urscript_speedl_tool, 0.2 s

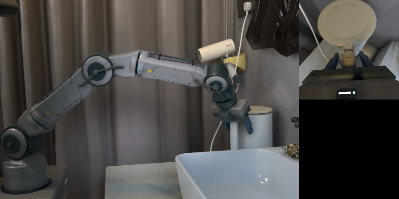R 292 224 1053, 43 79 45, 72 0 -69, 65. Camera 1203, 0 11 99, 100 3 0

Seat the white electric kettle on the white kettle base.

speedl(in_tool([-0.001, 0.001, -0.036, 0.00, 0.00, 0.00]), a=5)
rq_move(103)
